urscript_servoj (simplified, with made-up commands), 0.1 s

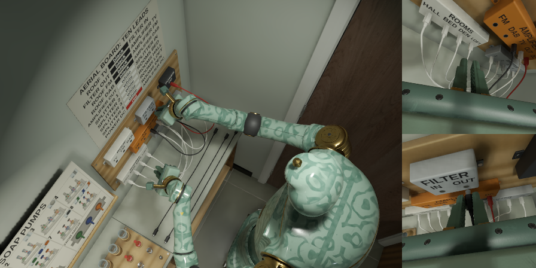R joints 63 4 -29 82 49 -116 65, 664 -116 397, 68 1 -73, 2 -100 1, 14. L joints 46 23 -49 106 44 -82 97, 577 62 279, 73 -31 -61, 6 -86 50, 8. Torso joints 397. Base. Camera 191 357 1593, 22 -36 -91, -87 -49 -2
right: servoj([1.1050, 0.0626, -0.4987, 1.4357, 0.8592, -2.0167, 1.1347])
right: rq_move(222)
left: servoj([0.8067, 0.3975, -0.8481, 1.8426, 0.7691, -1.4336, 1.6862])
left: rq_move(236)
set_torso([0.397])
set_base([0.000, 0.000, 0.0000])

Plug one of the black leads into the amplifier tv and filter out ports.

right: servoj([1.1235, 0.0627, -0.5074, 1.3909, 0.8439, -1.9699, 1.1097])
right: rq_move(255)
left: rq_move(234)
